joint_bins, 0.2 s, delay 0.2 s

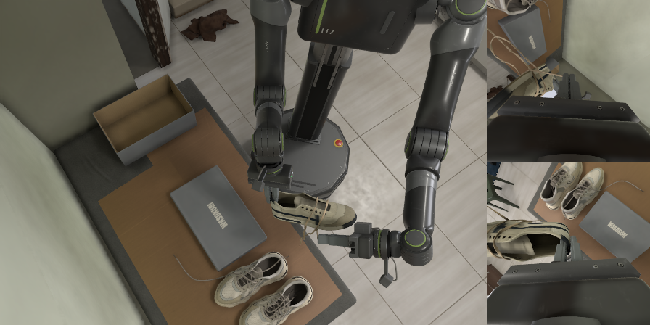R joints 25 -6 106 4 -108 13, 559 -127 326, 36 19 -91, -3 -98 -21, 7. L joints 50 6 56 72 -88 45, 664 10 410, 1 -90 -43, 47 -38 80, 1. Torso joints 923. Camera 902 -156 1381, -38 -6 -92, -19 98 2

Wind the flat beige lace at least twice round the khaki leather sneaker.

128 128 128 128 128 128 0 135 128 144 134 130 147 0 128
